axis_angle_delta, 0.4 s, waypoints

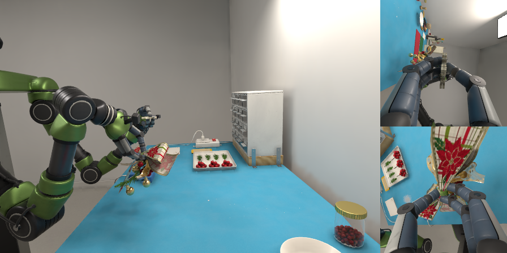R 636 -182 184, 43 28 -86, -22 -89 -39, 3, tips 0 -15 144, 12 12 147, -12 -3 144. L 610 100 262, 45 -89 2, 3 4 100, 1, tips 0 9 144, 12 -8 146, -12 -8 145. Camera 808 -790 364, -3 99 -17, 100 2 -6

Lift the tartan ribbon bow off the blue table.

right position: -1.1 -2.2 -2.6; rotation: 0.11 0.75 -0.65 19.6; gripper: 0.0; thumb: 0.0 2.0 -0.9; index: 0.0 -2.0 -0.9; middle: 0.0 -1.1 -0.6
left position: 0.0 0.0 0.0; gripper: 0.1; thumb: 0.0 -2.5 -1.3; index: 0.0 2.6 -1.6; middle: 0.0 2.6 -1.6
